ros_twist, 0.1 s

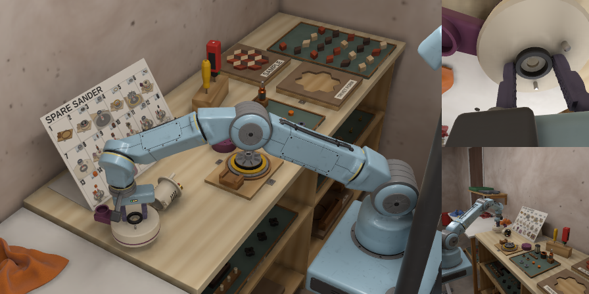R 636 369 897, 1 0 -100, -74 -67 -1, 41. Base. Camera -183 1172 1948, 44 -67 -60, -84 -54 -1

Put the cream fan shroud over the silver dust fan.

twist: {linear: {x: -0.041, y: -0.114, z: 0.178}, angular: {x: 0.00, y: 0.00, z: 0.61}}
gripper: {position: 0.032}
cmd_vel: {linear: {x: 0.000, y: 0.000}, angular: {z: 0.00}}
